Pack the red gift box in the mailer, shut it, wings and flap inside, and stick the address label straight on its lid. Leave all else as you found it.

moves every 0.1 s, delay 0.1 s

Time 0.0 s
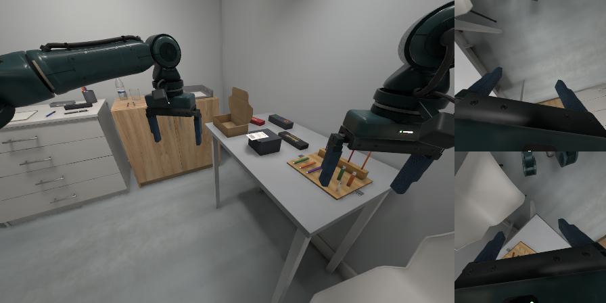C532 R561555307500600500401500513110e619512261 L466559355500600500401499513110e412517304

hold
R498499502500502501500 L499499500500503500500
R496498506499506502496 L498497500501507499494
R493496511498511503500 L497494500502512498500
R490495515497516504495 L497491499502516497497
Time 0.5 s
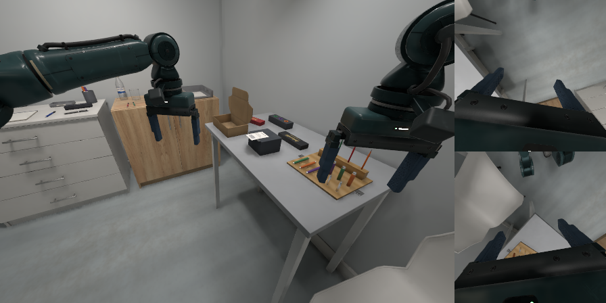C532 R560555309498600499402498519106e619511262 L465558355501600501402500520104e412517304

R488494517497518505500 L496490499502518497500
R488494518497518505500 L496491499502519497496
R488494518497518505500 L496491499502519497500
R488494518497518505495e489494509 L496491499502519497497
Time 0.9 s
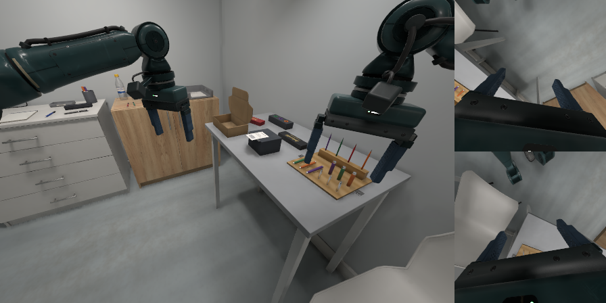C532 R555552316490599496410493544103e614510267 L464554355506600504411503546097e408518303

R488494518497517505500 L496490499502518497500
R488494518498517505500 L496490498502518497496
R489495518497518505500 L496490498502519497500e495499496
R489494518497518505496 L496491499502519497496e496497496
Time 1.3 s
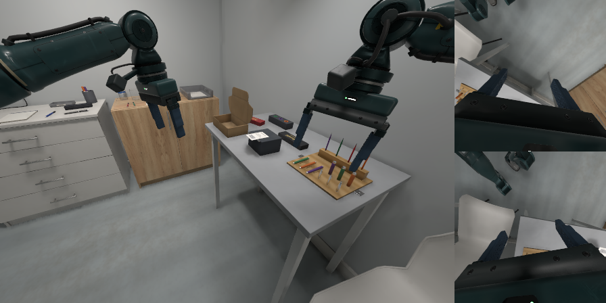C532 R550550324482598495426490566098e610508271 L462550354511599504427505568090e406519301

R488493518497518505500 L496490499503518497500e495500497
R488494519498518505497 L496491498503518497497e495503498
R488494519498518505500 L496491498502519497500e496503498
R489494519497517505500 L496490499502519497496e498501499
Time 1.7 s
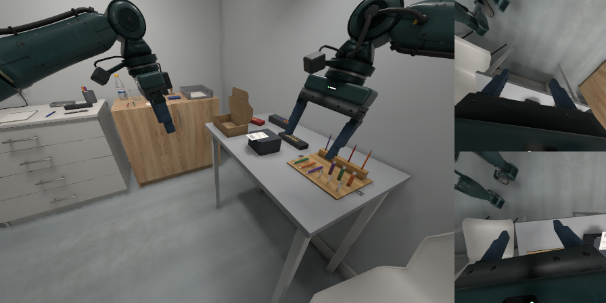C532 R545547332474596497447488584091e605507275 L460546353517599504449505586083e404518300

R488493519497517505500 L496490498502519497500e498500499
R488494519497518505495 L496491498502519497497
R488494518497518505500 L496490498502519497500
R489494519497518505500 L496490498502518497496
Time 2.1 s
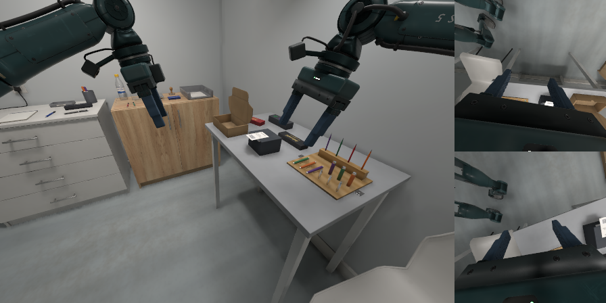C532 R540544340466594501472489595086e600506279 L459542353522598502476504597076e403519299

R489494519497518504500 L496491498502518497500
R488494519498517504495 L496491498502519497500
R489494519498517505500 L496492498502517497500
R490493519497518505500 L497493499502513498500
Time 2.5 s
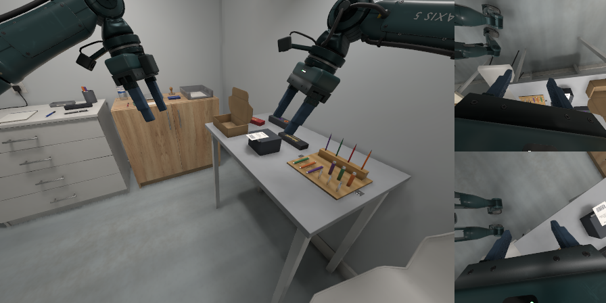C532 R535541348461592506499492600081e595506282 L457538352526596498503501600072e403520300

R489493519497518505500 L498496499501508499500
R488494519497518505497e486496505 L500498500500503500497
R490495517498516504500e487496504 L500500500500501500497
R493495514499512503500e490498503
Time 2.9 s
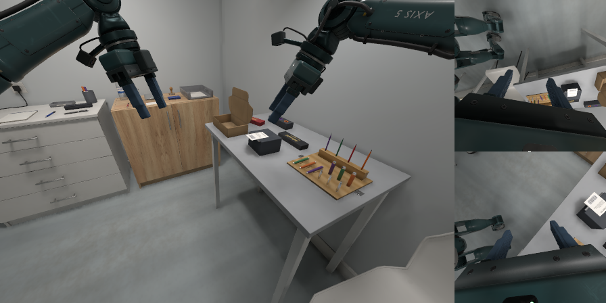C532 R530539357457589513526498597078e589505285 L456536351527596496513500599069e403520300

R496497509499508502500
hold
hold
hold
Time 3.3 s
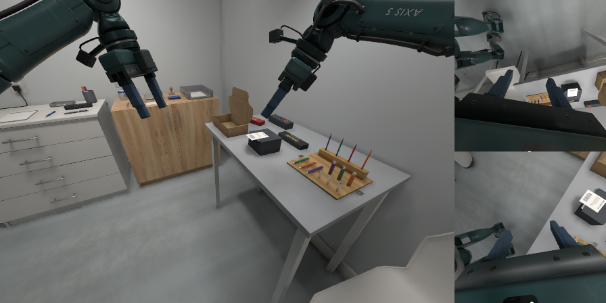C532 R529538360456588516535500594078e586505286 L456536351527596496514500599069e403520300

hold
B502502499
B504504498
B507507497
B511509495
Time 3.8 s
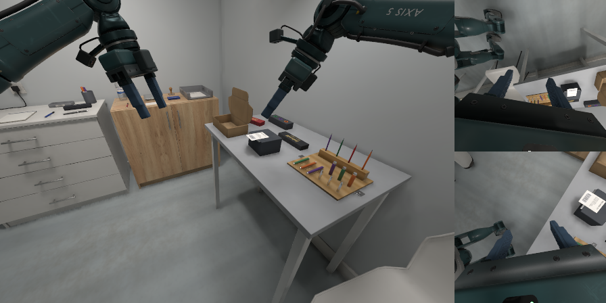C532 R529538360456588516535500594078e587505285 L456536351527596496514500599069e403520300

B514512494
B516515493
B519517491
B522520490
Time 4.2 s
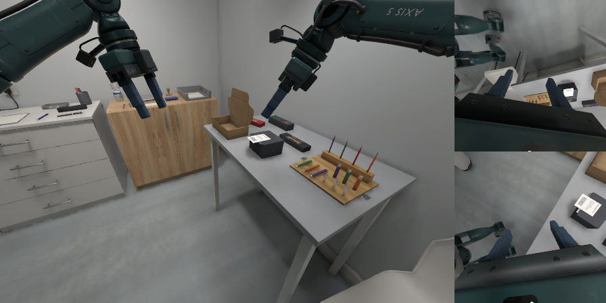C532 R529537360456588517535500594078e587505285 L456536351527596496514500599069e404520299

B525522489
B527524488
B529526487
B531528486
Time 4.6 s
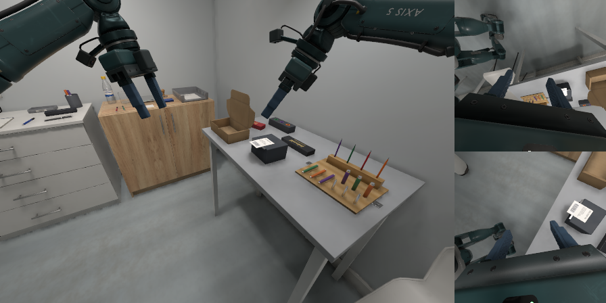C532 R529537360456588517535500594078e587505284 L456536351527596496514500599069e404520298

B533530485
B536531484
B538533483
B539535482
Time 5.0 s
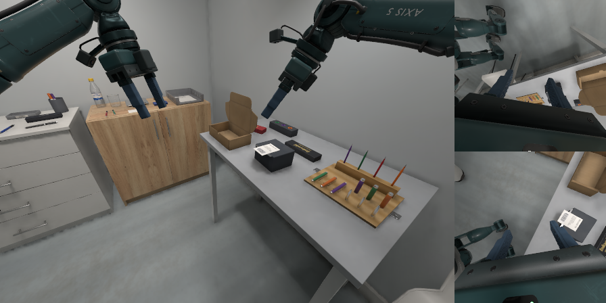C532 R529537360456588517535500594078e587505284 L456536351527596496514500599069e404520297

B540536482
B541537481
B543537481
B544538480
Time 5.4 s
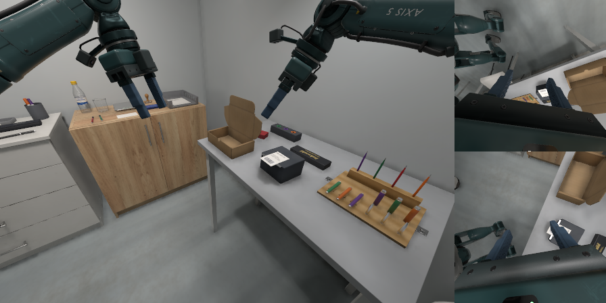C532 R529537360456588516535500594078e588505284 L456536351527596496514500599069e404520297

B544539480
B544540480
B545540480
B545540480
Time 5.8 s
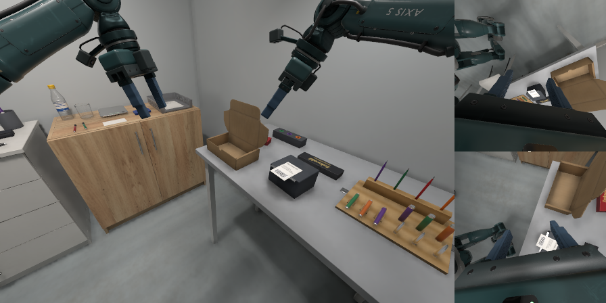C532 R529537360456588517535500594078e588505284 L456536351527596496514500599069e404520297

B545539480
B544539480
B544539480
B543538480
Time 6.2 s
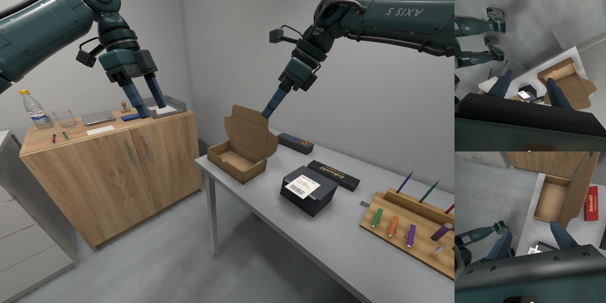C532 R529538360456588516535500594078e588505284 L456536351527596496514500599069e404520297

B542537481
B541536482
B540535482
B538533483
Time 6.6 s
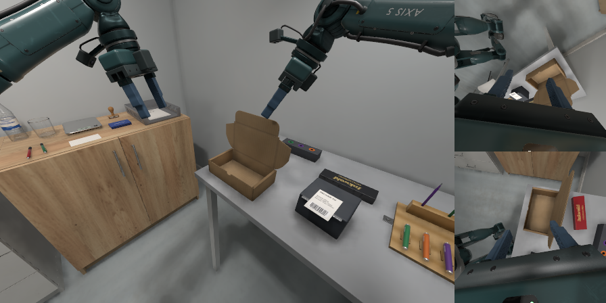C532 R529537360456588516535500594078e588505284 L456536351527596496514500599069e404520297

R500500500 B536532484
B534531485
B532529485
B530526486
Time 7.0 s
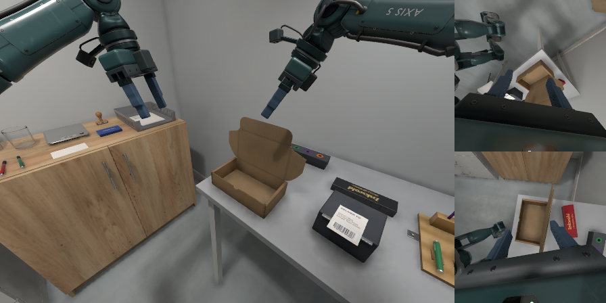C532 R529538360456588516535500594078e587505284 L456536351527596496514500599069e404520298

B528524487
B525523489
B522521490
B520518491
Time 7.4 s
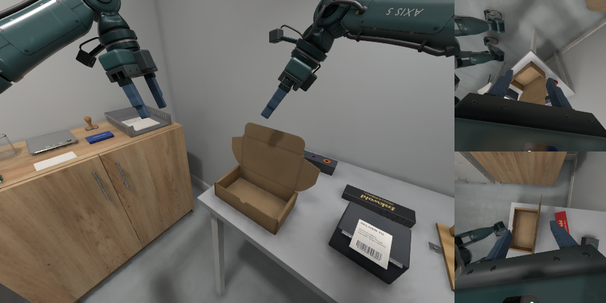C532 R529538360456588516535500594078e587505284 L456536351527596496514500599069e404520298

B517515492
B514513494
B511510495
B509508496
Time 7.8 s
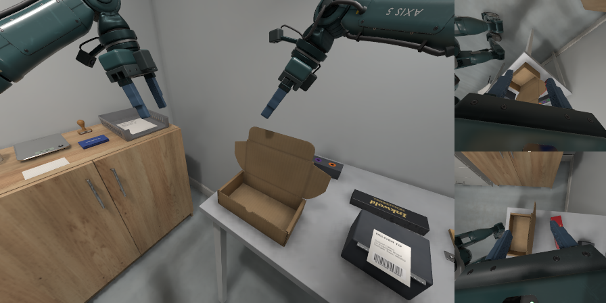C532 R529538360456588516535500594078e587505285 L456536351527596496514500599069e404520299

B506505497
hold
hold
hold
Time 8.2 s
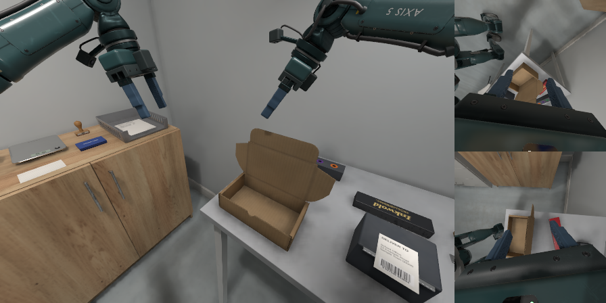C532 R529538360456589516535500594078e586505286 L456536351527596496514500599069e403520300

hold
hold
R510503507
R521506514
R532510521
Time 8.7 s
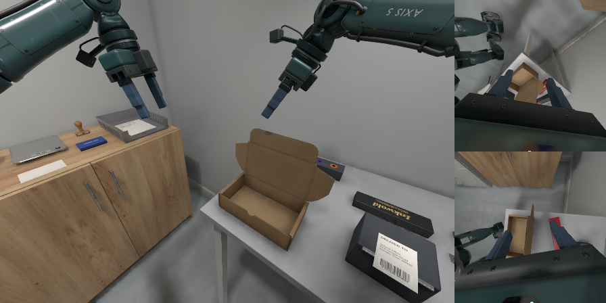C532 R530538361456588517535499594078e586505286 L456536351527596496514500599069e403520300

R538512526500499501500
R538516526
R534521523
R527527518
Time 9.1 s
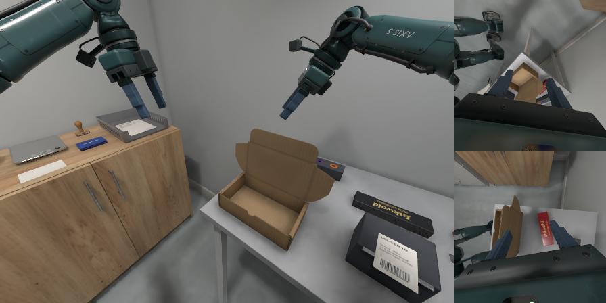C532 R545543371455588516534500594078e585513291 L456536351527596496514500599069e403520300

R521533514
R515539510
R509543507500500500500
R504548503
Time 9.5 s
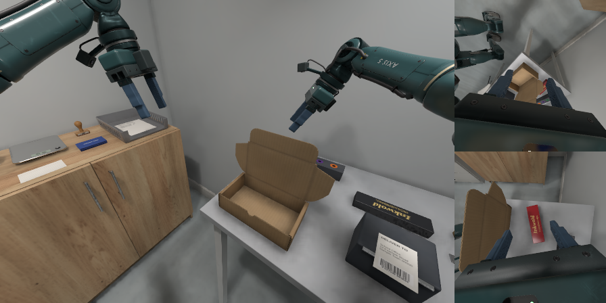C532 R555557377456588516534500594078e585522295 L456536351527596496514500599069e403520300

R501551501
R501552500e512517499
R500550500
R500542500
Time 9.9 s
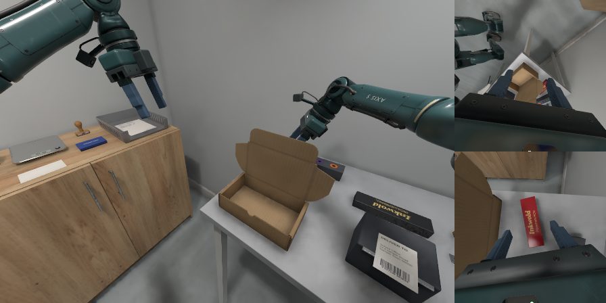C532 R556578378456588516533500594078e591530295 L456536351527596496514500599069e403520300

R499532500
R500517500
hold
hold
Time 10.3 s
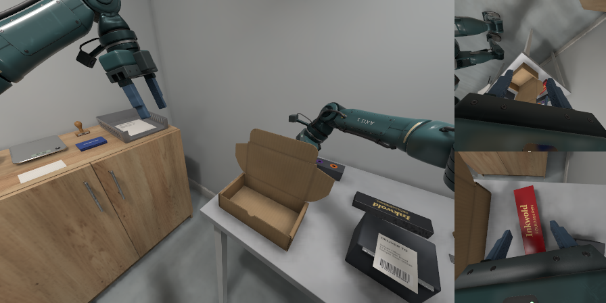C532 R556593378456588515533500594078e592536296 L456537351527596496514500599069e403520300

hold
R497506500
R495514501500501500497
R492521501
R491524501500501500496
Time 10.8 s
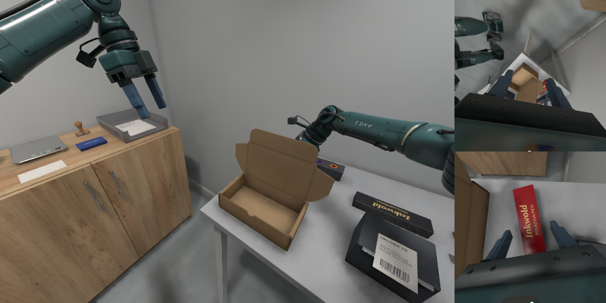C532 R555595378456588516534500594077e592538296 L456537351527596496514500599069e403520300

R490523502500500500496
R491519503500500500496
R493514503500500500497
R495510502
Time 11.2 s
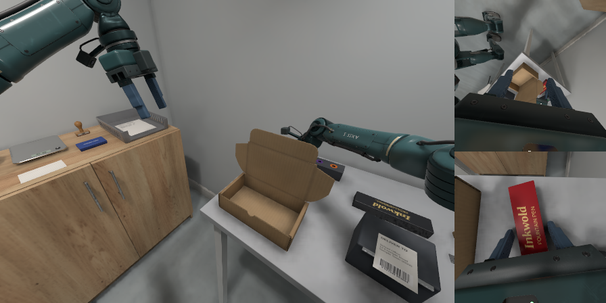C532 R551605379456588516534500594069e589543298 L456537351527596496514500599069e403520300

R497506501
R498506500500500500496
hold
R497505498499500500496
